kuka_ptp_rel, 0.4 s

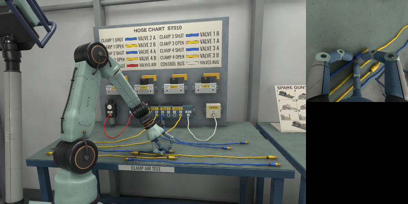R joints 30 5 129 -47 27 161, 293 -295 10, 3 -50 -87, -85 -47 24, 24, tips 0 -20 132, 18 10 133, -17 10 132. Torso joints 151. Base. Camera -706 -402 463, 97 16 -19, 15 -99 -4

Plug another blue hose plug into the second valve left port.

PTP_REL {A1 -0.13, A2 0.94, A3 0.15, A4 -1.67, A5 -0.63, A6 1.96}
GRIP(0.0)
SET_thumb({thumb_x 0.0, thumb_y 5.6, thumb_z 0.0})
SET_index({index_x -3.0, index_y -2.1, index_z 0.1})
SET_middle({middle_x 4.3, middle_y -2.6, middle_z 0.0})
